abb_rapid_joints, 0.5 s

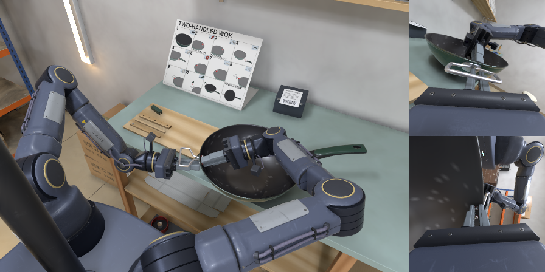R joints 36 73 55 81 -10 78 -22, 435 -44 84, -52 78 -35, -29 22 93, 9. L joints 36 69 28 124 103 47 -10, 416 -19 67, 43 -90 -1, -87 -41 26, 7. Torso joints 529. Base. Camera -97 -351 746, 64 38 -67, 51 -86 0
T_ROB_R: MoveAbsJ [35.7,73.2,55.1,81.4,-10.0,77.5,-21.7], vmax, fine, tool0;
T_ROB_R: g_MoveTo 9.0;
T_ROB_L: MoveAbsJ [35.6,69.3,27.7,124.2,102.7,47.1,-10.2], vmax, fine, tool0;
T_ROB_L: g_MoveTo 7.1;
Set_torso [529.1];
Set_base [0.0,0.0,0.0];

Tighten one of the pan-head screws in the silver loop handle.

T_ROB_R: MoveAbsJ [35.0,72.4,53.6,81.6,-8.6,77.0,-16.1], vmax, fine, tool0;
T_ROB_R: g_MoveTo 6.0;
T_ROB_L: MoveAbsJ [35.5,69.3,27.9,124.2,102.8,47.1,-10.2], vmax, fine, tool0;
T_ROB_L: g_MoveTo 4.9;
Set_base [0.0,0.1,0.0];
